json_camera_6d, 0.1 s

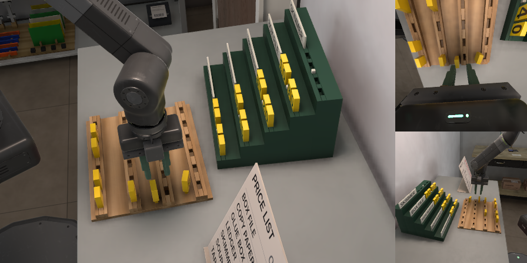R -79 75 1056, 6 69 72, 97 -20 10, 26. Base. Camera 901, -6 -69 -72
{"arm": {"position": [-0.079, 0.075, 1.056], "rotation": [-0.213, -0.700, 0.682, 0.975, -0.198, 0.102], "gripper": 0.026}, "base": [0.000, 0.000, 0.000]}

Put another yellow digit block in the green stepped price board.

{"arm": {"position": [-0.090, 0.089, 1.064], "rotation": [-0.219, -0.697, 0.683, 0.974, -0.199, 0.109], "gripper": 0.026}, "base": [0.000, 0.000, 0.000]}
